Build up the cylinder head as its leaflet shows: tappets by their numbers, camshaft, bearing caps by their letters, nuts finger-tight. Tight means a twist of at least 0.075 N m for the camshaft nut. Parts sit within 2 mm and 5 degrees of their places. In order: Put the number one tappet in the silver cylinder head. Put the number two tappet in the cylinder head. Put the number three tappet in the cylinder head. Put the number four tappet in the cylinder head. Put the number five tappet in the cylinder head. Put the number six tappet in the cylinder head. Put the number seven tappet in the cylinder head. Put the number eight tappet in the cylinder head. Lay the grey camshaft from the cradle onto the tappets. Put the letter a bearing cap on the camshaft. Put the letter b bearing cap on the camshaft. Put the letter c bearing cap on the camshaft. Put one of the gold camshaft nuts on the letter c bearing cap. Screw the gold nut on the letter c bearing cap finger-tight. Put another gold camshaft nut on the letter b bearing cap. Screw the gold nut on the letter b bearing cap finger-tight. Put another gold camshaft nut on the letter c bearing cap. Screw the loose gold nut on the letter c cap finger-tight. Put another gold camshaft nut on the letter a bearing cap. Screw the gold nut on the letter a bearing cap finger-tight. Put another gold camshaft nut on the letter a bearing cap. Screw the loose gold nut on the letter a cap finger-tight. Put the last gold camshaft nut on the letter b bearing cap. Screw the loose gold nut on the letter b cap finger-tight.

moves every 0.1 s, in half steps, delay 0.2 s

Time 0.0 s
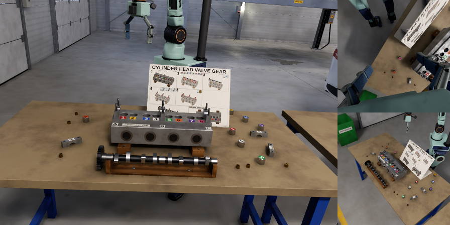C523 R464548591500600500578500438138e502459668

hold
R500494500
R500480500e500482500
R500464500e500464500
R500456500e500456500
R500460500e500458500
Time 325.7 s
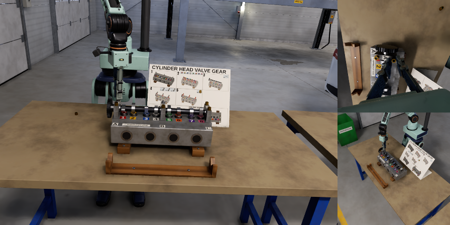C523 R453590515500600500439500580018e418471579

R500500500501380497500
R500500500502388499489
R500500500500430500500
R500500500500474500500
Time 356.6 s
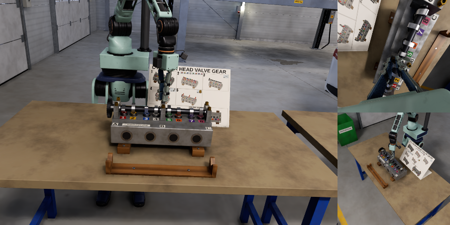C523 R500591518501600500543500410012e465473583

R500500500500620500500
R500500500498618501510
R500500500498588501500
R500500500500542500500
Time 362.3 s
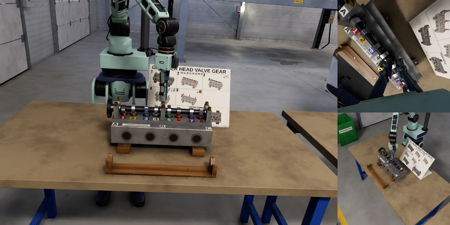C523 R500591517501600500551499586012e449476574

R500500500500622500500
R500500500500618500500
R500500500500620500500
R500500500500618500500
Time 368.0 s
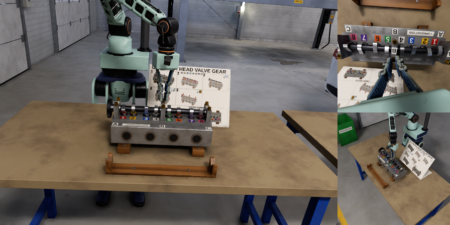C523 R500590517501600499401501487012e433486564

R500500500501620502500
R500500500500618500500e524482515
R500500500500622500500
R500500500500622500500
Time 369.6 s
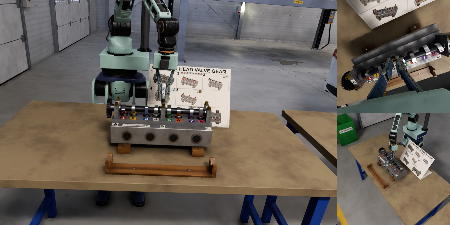C523 R500591517501600500595499468012e458474579

R501500502501618502500
R501500502501620502500
R501500502500622500500
R501500502500620500500
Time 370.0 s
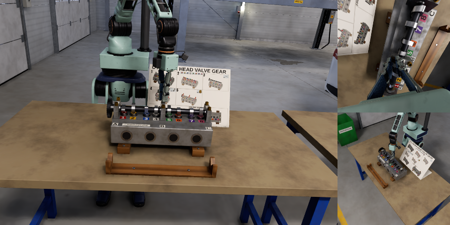C523 R500591518501600500535500406012e466473583

R500500500500620500500
R500500500501610502510
R500500500501568502500
R500500500498524501500
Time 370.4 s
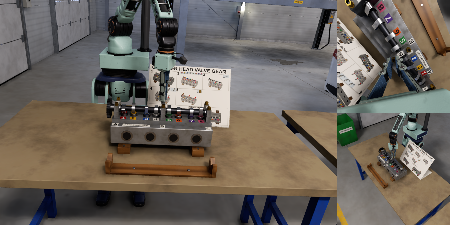C523 R500591518501600500449501414012e472474586

R498500501498504501500
R498500501500492500500
R500500500500450500500
R499500498500404500500e469496482
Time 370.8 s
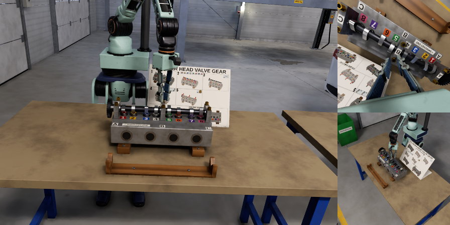C523 R500591518500600500433500426022e473474587

R500500500500384500500
R499500498500378500500
R500500500500380500500
R500500500500380500500
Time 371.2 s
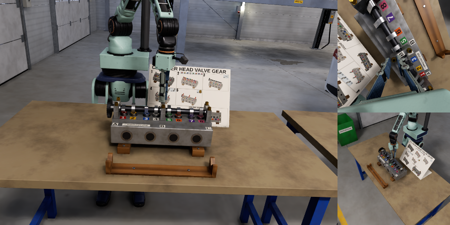C523 R500591518500600500496500400023e467473584

R500500500500380500500
R500500500500382500500
R500500500502382499500
R500500500502378499500
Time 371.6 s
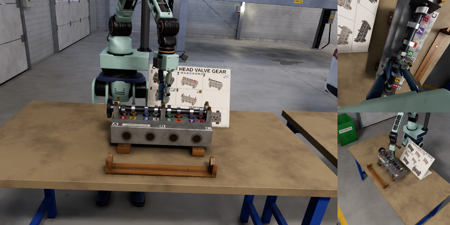C523 R500591518500600499575499434022e460473580

R499500498500380500500
R500500500500380500500e465508480
R501500502500380500500
R500500500500382500500
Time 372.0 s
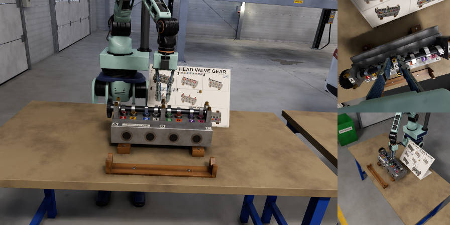C523 R500591518500600500598500519023e453474576

R500500500500380500500
R500502500500380500500
R500502500500380500500
R500500500500382500500
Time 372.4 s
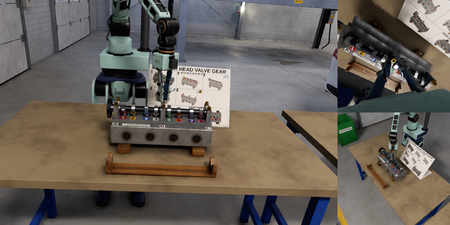C523 R500591518500600500547500588023e447477573

R500500500500378500500e466520477
R500500500500380500500
R500500500500382500500
R500500500500380500500
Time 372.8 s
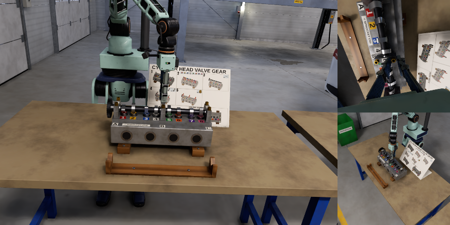C523 R500591518501600500451501587022e440480568

R500502500500378500500
R500500500500380500500
R500500500500382500500e469530480
R500500500500382500500
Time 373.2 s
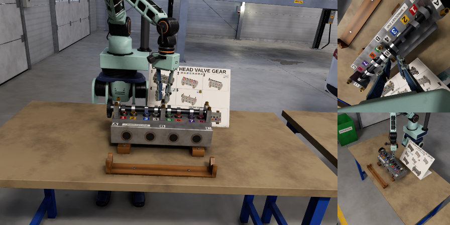C523 R500591517500600500403501526022e434485564

R499502498500378500500
R500500500500388500485
R501500502500428500500
R500500500500476500500
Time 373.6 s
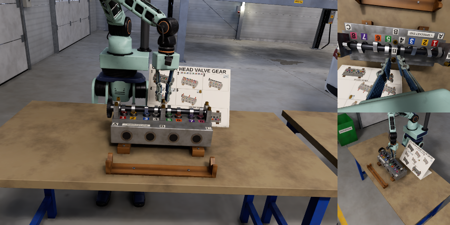C523 R499591517500600500419500442022e429491561

R500500500500496500500
hold
hold
hold
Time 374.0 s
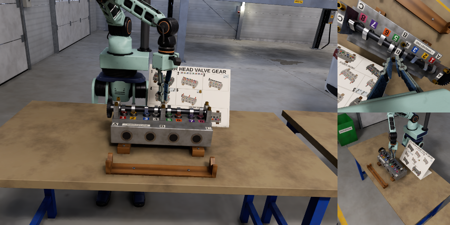C523 R499591517500600500433500426012e428492560

hold
R500500500500548500500
R500500500500598500500
R500500500500616500500e521476513
R500500500500618500500
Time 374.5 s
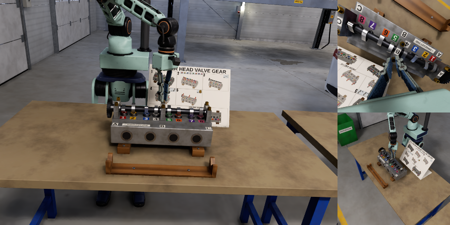C523 R499591517501600500417500444012e430489562

R500500500500618500500
R500500500501618502500
R500500500501620502500
R500500500501620502500
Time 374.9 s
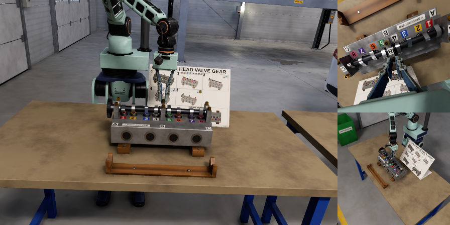C523 R500591518501600500404501528012e435484565

R500500500498618501500
R500500500498616501500e526484517
R498500501501618502500
R498500501500620500500
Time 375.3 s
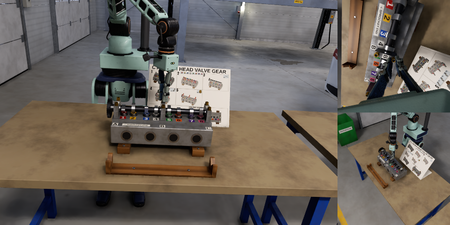C523 R500591518501600499471501596012e441479569

R498500501500620500500
R498500501501616502500
R498500501501616502500
R498500501501618502500
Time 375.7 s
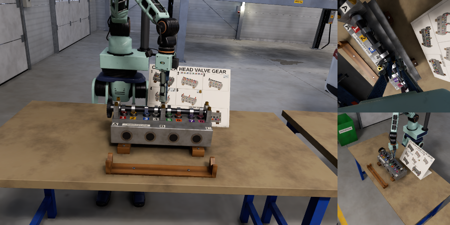C523 R500591517501600499546500589012e448476573

R498500501500618500500
R499500503500620500500
R499500503500620500500
R499500503501618502500
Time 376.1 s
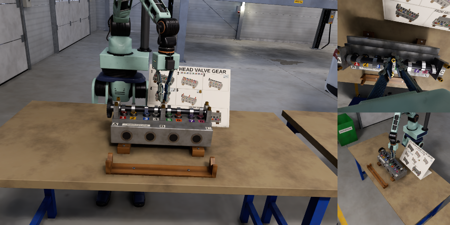C523 R500591517501600500598499521012e455474577

R499500503501618502500
R499500503500618500500
R501500502500618500500e525498512
R501500502500620500500
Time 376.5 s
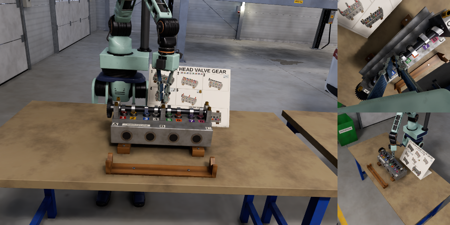C523 R500591517501600500579499438012e462473581

R501500502500620500500
R501500502500612500500
R501500502500596500500
R501500502500576500500
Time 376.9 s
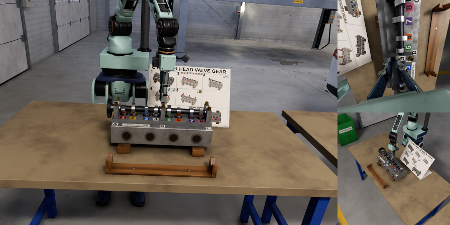C523 R500591518501600500503500400012e468473584

R500500500500560500500
R500500500500550500500
R500500500500542500500
R500500500500536500500
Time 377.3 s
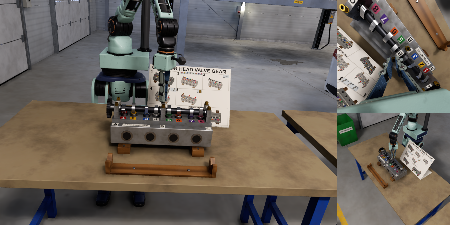C523 R500591518501600500451500413012e471474586

R500500500500530500500
R500500500500524500500
R500500500500514500500
R500500500
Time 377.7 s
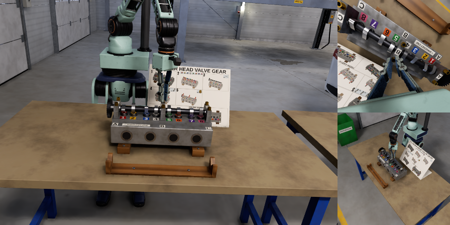C523 R500591518501600500431500428012e473474587

hold
hold
R500500500500500500510
R500498500500500500505
hold
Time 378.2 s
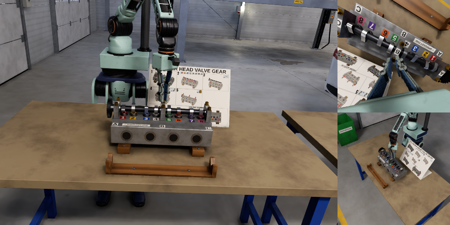C523 R500591518501600500428500431013e473474587

hold
hold
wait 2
R500484500
R500462500500500500540
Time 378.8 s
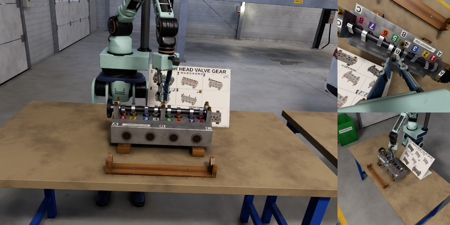C523 R500591518501600500428500431018e473474587

R500430500500500500540
R500408500500500500540
R501396502500500500536
R501398502
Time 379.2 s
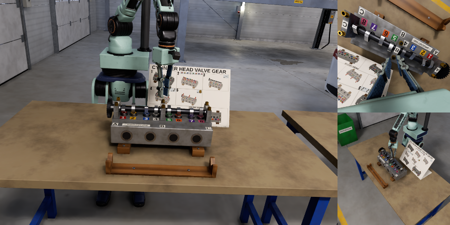C523 R500581518501600500428500431030e471469592

R500418500
R499442498
R499472498
R500492500
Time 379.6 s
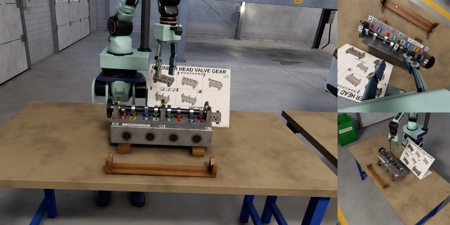C523 R500561518501600499428500431060e467464596

hold
hold
hold
hold
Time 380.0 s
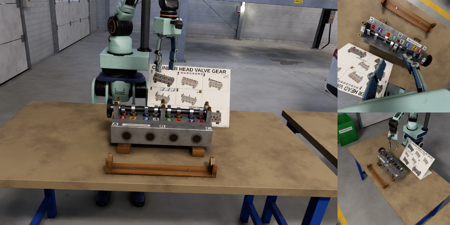C523 R500558518501600499428500431060e467464596

hold
hold
hold
hold
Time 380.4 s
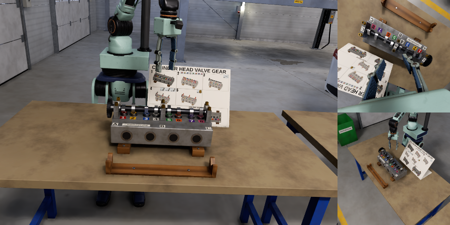C523 R500559518501600500428500431060e467464596

hold
